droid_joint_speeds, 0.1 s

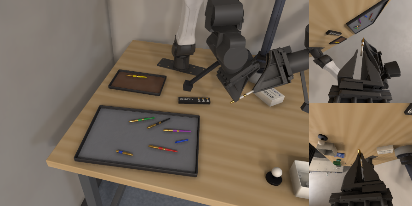R joints 35 15 89 69 56 -92, 332 -39 924, -23 53 -82, -80 -58 -14, 5. L joints 51 -24 149 -14 78 -47, 291 13 941, 43 -84 -34, 76 12 64, 16. Camera 958 11 1398, -69 -33 -64, -43 90 0

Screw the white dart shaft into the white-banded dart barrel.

[0.00, 0.00, 0.00, 0.00, 0.00, 0.00, 0.99, 0.00, 0.00, 0.00, -0.22, 0.44, 2.17, 0.78]
